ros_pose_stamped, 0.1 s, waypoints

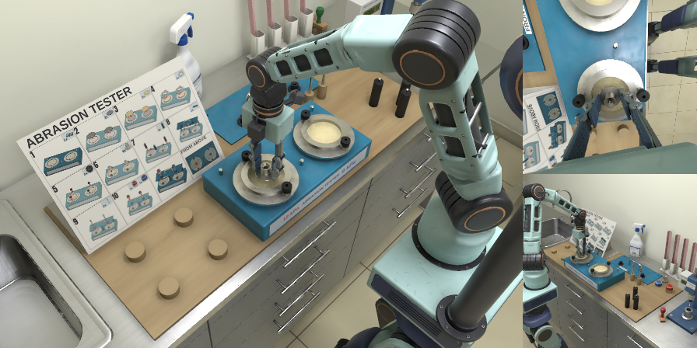R 434 130 140, 0 0 -100, -98 -17 0, 42. Base. Camera -91 670 1002, 46 -46 -76, -70 -72 1
pose: {position: {x: 0.4337, y: 0.1299, z: 0.1399}, orientation: {x: 0.766, y: -0.643, z: -0.001, w: 0.001}}
gripper: {position: 0.0418}
base: {forward: 0.0000, left: 0.0000, turn_left: 0.000}

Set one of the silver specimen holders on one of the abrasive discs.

pose: {position: {x: 0.4339, y: 0.1300, z: 0.1715}, orientation: {x: 0.763, y: -0.646, z: 0.000, w: 0.005}}
gripper: {position: 0.0422}
base: {forward: 0.0000, left: -0.0002, turn_left: 0.000}
